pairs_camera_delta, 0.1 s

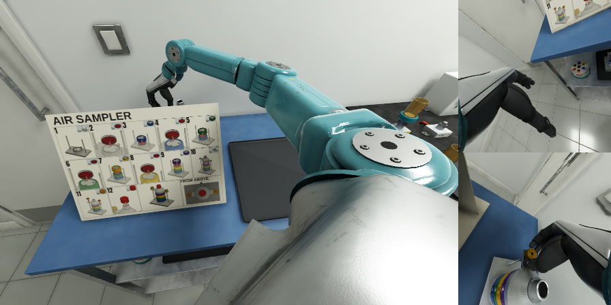R -239 -159 656, 0 69 72, -97 -19 18, 27, tips 15 26 124, 21 68 126, 4 68 125. L -353 367 296, 5 72 69, 79 39 -46, 96, tips 15 12 123, 21 -106 124, 4 -106 125. Base. Head -53 46. Camera 1361, 0 -70 -72

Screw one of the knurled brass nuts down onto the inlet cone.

R: position x=+0 y=+0 z=+0 rotation rx=-0.2 ry=+0.4 rz=+0.4 grip=-2 thumb thumb_x=+0 thumb_y=+2 thumb_z=+0 index index_x=+0 index_y=-3 index_z=+0 middle middle_x=+0 middle_y=-2 middle_z=+0 | base forward=+0 left=+0 turn_left=+0.0
